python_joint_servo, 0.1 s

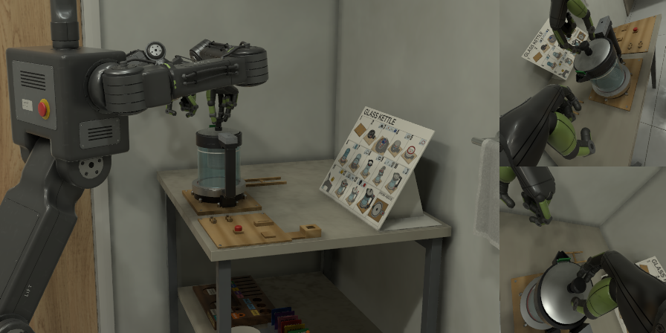R joints 96 14 -91 89 65 -71 62, 539 50 248, -1 0 -100, 95 32 -1, 35, tips 14 22 124, 24 72 125, 6 71 125, -10 42 59, -22 40 54. L joints 63 42 -39 76 87 -89 -44, 555 249 221, -1 2 -100, -37 93 2, 20, tips 17 -23 106, 17 -72 107, 6 -44 74, -10 -40 66, -21 -39 60. Torso joints 454. Base. Camera -842 -1546 623, 67 71 -24, 73 -69 0
right.servo_j([1.680, 0.246, -1.585, 1.561, 1.129, -1.247, 1.075])
right.gripper.move(0.035)
right.move_thumb(0.014, 0.022, 0.124)
right.move_index(0.024, 0.072, 0.125)
right.move_middle(0.006, 0.071, 0.125)
right.move_ring(-0.010, 0.042, 0.059)
right.move_little(-0.022, 0.040, 0.054)
left.servo_j([1.104, 0.724, -0.683, 1.328, 1.516, -1.551, -0.760])
left.gripper.move(0.020)
left.move_thumb(0.017, -0.023, 0.106)
left.move_index(0.017, -0.072, 0.107)
left.move_middle(0.006, -0.044, 0.074)
left.move_ring(-0.010, -0.040, 0.066)
left.move_little(-0.021, -0.039, 0.060)
torso.move(0.454)
base.move(0.000, 0.000, 0.000)

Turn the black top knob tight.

right.servo_j([1.655, 0.317, -1.557, 1.513, 1.343, -1.039, 0.540])
right.move_thumb(0.014, 0.021, 0.124)
right.move_index(0.024, 0.073, 0.125)
right.move_middle(0.006, 0.072, 0.125)
right.move_ring(-0.010, 0.040, 0.063)
right.move_little(-0.022, 0.040, 0.056)
left.servo_j([1.105, 0.724, -0.683, 1.326, 1.516, -1.552, -0.761])
left.move_thumb(0.017, -0.022, 0.106)
left.move_index(0.017, -0.072, 0.108)
torso.move(0.453)
